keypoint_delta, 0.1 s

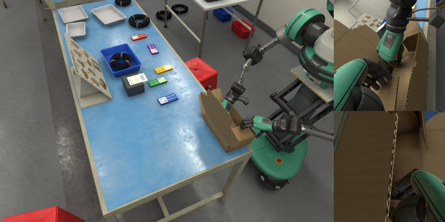R 281 1024 807, -61 79 5, -11 -2 -99, 0, tips 15 41 125, 22 53 125, 3 52 125, -12 51 121, -27 50 109. L 441 954 696, -31 94 11, 77 32 -56, 73, tips 11 2 124, 22 -87 125, 4 -84 125, -12 -81 122, -27 -83 109. Base. Camera 1794, 1 76 65, 100 -1 0

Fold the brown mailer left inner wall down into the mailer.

R499515501503501502503501502t505536480i498483491m501491495r501497498l500498499 L497504491501502492497500501t500502500i500498500m500497500r500498500l501500501 B500500500
